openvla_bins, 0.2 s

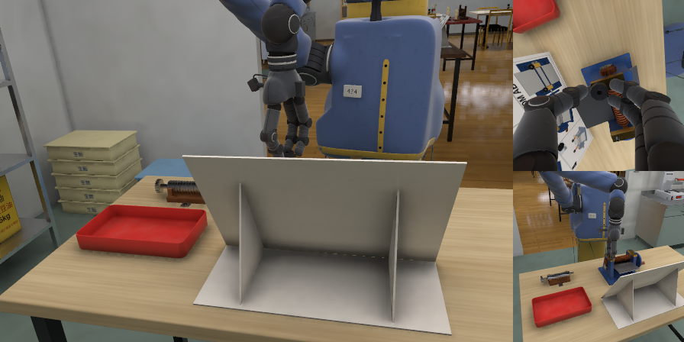R 66 -47 941, 7 93 37, 59 -34 73, 35, tips 0 -30 176, 15 28 178, -15 28 178. Camera 492, -7 -92 -38

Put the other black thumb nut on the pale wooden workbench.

127 128 128 132 199 157 60 128 128 128 128 128 128 128 128 128
